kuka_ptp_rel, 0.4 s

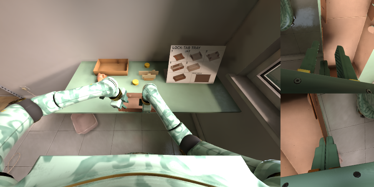R joints 23 -4 -33 90 57 -128 -8, 416 -27 807, 2 10 -99, -100 2 -2, 0. L joints 58 37 -77 108 83 -86 -12, 422 93 865, 10 -26 -96, 95 -25 17, 30. Torso joints 367. Base. Head 0 54. Camera 129 0 1393, 58 0 -81, 0 -100 0

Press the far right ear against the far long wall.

L: PTP_REL {A1 -2.92, A2 6.00, A3 2.85, A4 2.41, A5 -2.77, A6 9.61, A7 -21.59}
L: GRIP(37.2)
